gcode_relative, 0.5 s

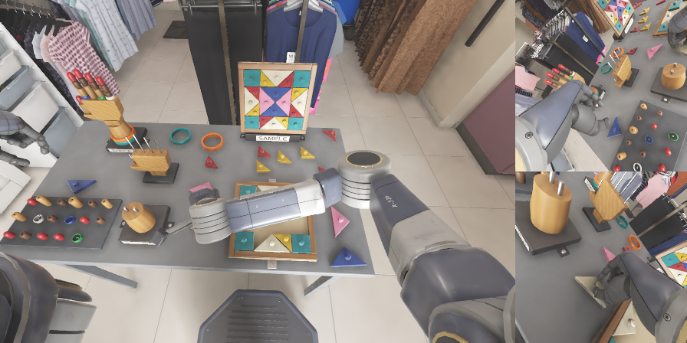R 357 160 27, 0 0 -100, 89 46 0, 7, tips 15 32 124, 15 64 125, 6 43 74, -10 40 66, -22 39 60. L 411 528 221, 0 0 -100, -82 58 0, 14, tips 15 -27 124, 15 -68 125, 7 -44 74, -10 -40 66, -21 -39 59. Base. Head 2 55. Camera 105 5 618, 57 2 -82, 3 -100 0

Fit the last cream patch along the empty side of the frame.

T1 G91 G1 X0.3 Y-0.6 Z19.3 A0.0 B0.1 C0.5 S3.8
T1 M100 (thumb) 0.0 -4.4 0.1
T1 M100 (index) 0.4 -6.3 0.3
